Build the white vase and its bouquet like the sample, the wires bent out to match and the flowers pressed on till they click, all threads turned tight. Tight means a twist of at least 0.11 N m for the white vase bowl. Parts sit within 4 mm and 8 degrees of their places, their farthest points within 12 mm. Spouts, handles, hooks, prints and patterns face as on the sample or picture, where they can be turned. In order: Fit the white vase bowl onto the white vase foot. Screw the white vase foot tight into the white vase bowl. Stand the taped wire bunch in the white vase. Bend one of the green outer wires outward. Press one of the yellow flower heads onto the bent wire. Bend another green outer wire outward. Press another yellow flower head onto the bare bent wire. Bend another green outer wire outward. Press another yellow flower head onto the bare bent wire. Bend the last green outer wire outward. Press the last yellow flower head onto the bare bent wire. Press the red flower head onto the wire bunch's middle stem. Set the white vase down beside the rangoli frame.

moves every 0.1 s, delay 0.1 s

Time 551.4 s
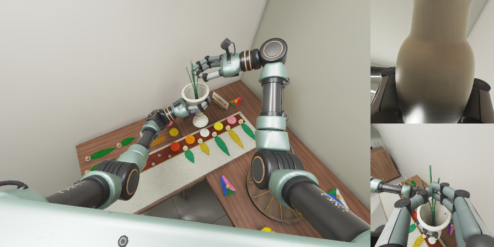C556 R509605373410539520521497598000t500496644i512505645m488505646e556611287 L519637377587466536466511593045t500535644i512475645m488470645e453621286

R516506495503503512500m500494498
R512505496503502510500i500495498m500494497
R507503496502502507500t500507497m500493497
hold
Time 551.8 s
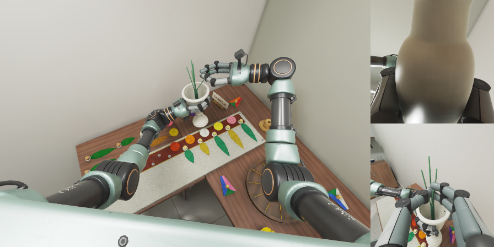C556 R516607372406523525525497597000t500497644i512504645m488504646e562616281 L519637377587467536466511593045t500535644i512475645m488470645e453621286

R500500498
Ri500494498
hold
Rt500501499i500499500m500498499
Rt500499500i500500501m500499500
R499499498
Rt500501500i500499500
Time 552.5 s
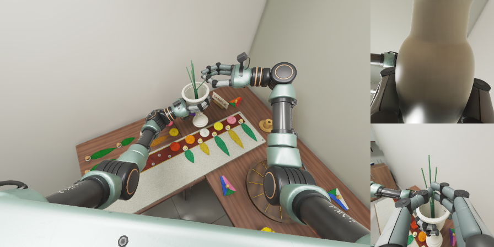C556 R516608372405520526526497597000t500495644i512505646m488505646e563617280 L519637377587467536466511593045t500535644i512475645m488470645e453621286

Ri500499499
hold
Rm500497499
hold
R500497498t500497500i500503500m500502500
R501495498t500482502i500518502m500517502
R504491498t500469502i500529502m500529501
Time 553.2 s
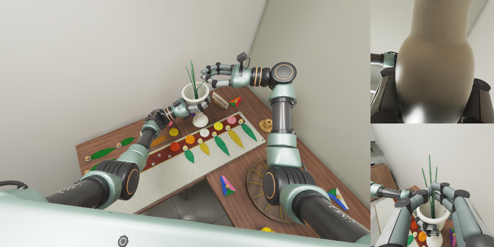C556 R516607372405520526526497597000t500494645i512506646m488506647e563617280 L519637377587467536466511593045t500535644i512475645m488470645e453621286

R507486497t500468501i500532501m500532500
R509481497t500477499i500523499m500524499
R511477497
R512477497501501499500t500495499m500506499
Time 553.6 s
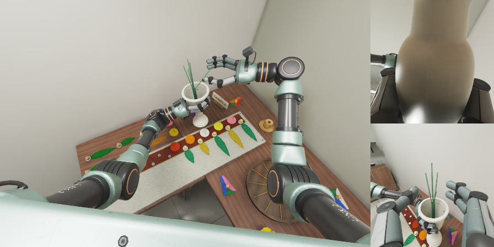C556 R520601371406520526526497597059t500461646i512537647m488537647e565616281 L519637377587467536466511593045t500535644i512475645m488470645e453621286

R512480497502503498500
R512492496503506495500
R513505495504509492500
R516519493505513489500
